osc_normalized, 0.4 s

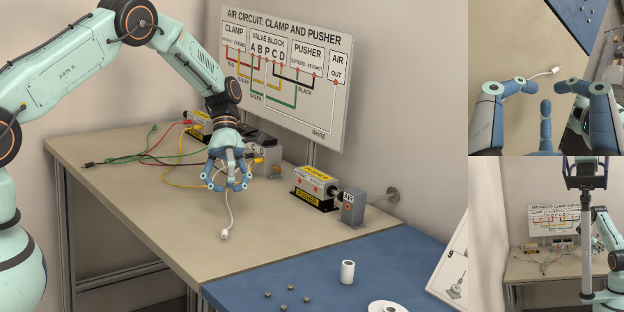R 509 -48 79, -27 -58 -77, -95 2 31, 28, tips 0 -22 133, 19 11 133, -19 11 132. Base. Camera -275 -1205 671, 53 78 -34, 83 -55 4

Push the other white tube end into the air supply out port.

[-0.128, -0.215, -0.150, 0.089, -0.050, -0.260, 0.60, 0.000, 0.000, 0.000, 0.000, 0.000, 0.000, 0.000, 0.000, 0.000, 0.000, 0.000, 0.000]
